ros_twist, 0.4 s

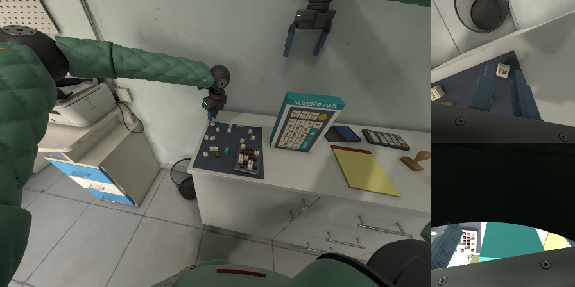R 742 -406 326, 0 0 -100, 0 -100 0, 110. L 751 -60 51, 16 13 -98, 61 -79 -1, 21. Camera 144 -12 465, 71 -8 -70, -11 -99 0

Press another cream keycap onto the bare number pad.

right_twist: {linear: {x: 0.000, y: 0.000, z: 0.000}, angular: {x: 0.00, y: 0.00, z: 0.00}}
right_gripper: {position: 0.110}
left_twist: {linear: {x: 0.011, y: 0.003, z: -0.009}, angular: {x: 0.00, y: -0.01, z: -0.02}}
left_gripper: {position: 0.021}
